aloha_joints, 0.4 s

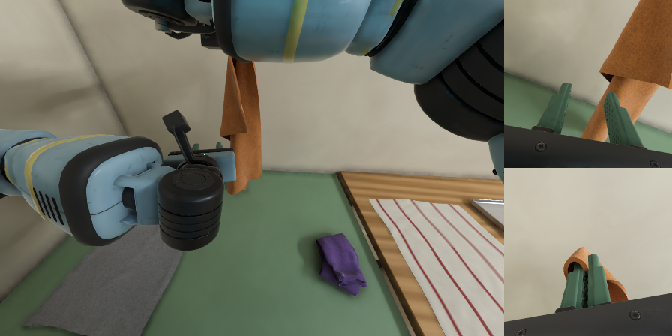R joints 148 -4 -90 71 -139 93 82, 634 36 1340, 95 -25 -18, -25 -97 -1, 3. L joints 129 26 -95 131 -155 110 102, 525 101 1128, 96 15 -22, 15 -99 -1, 40. Torso joints 410. Base. Head 0 38. Camera 198 1 1328, 79 0 -62, 0 -100 0
[2.244, 0.462, -1.658, 2.288, -2.712, 1.921, 1.772, 0.36, 2.591, -0.062, -1.567, 1.239, -2.426, 1.622, 1.440, 0.03, 0.410, 0.000, 0.000, 0.000, 0.002, 0.664]

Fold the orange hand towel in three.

[2.509, 0.062, -1.753, 1.904, -2.308, 2.003, 1.976, 0.36, 2.610, -0.065, -1.571, 1.230, -2.414, 1.618, 1.436, 0.00, 0.405, 0.000, 0.000, 0.000, 0.002, 0.664]
